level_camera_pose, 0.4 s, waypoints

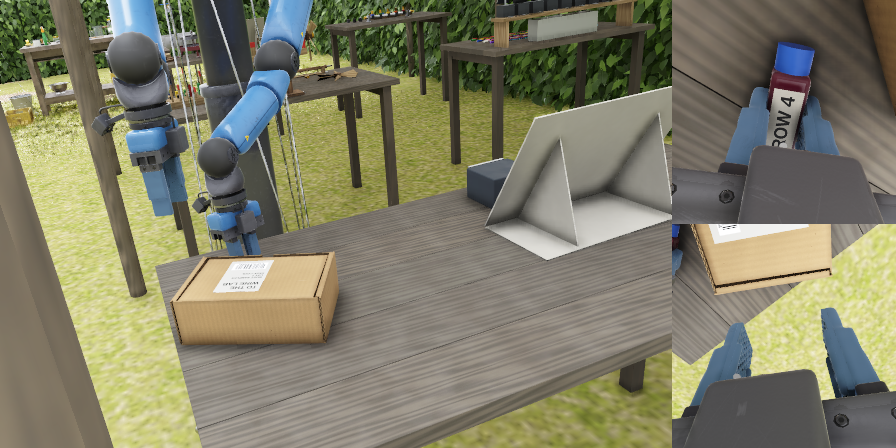R -299 307 891, 3 100 -3, -10 -3 -99, 56. L -230 516 1055, 11 99 -10, -70 0 -72, 26. Base. Camera 536, -4 39 92, 99 11 0
R425577473503600497490497401056 L443629514511599490430500428026 B500500500

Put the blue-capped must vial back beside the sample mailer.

L442630514511599489430500428041
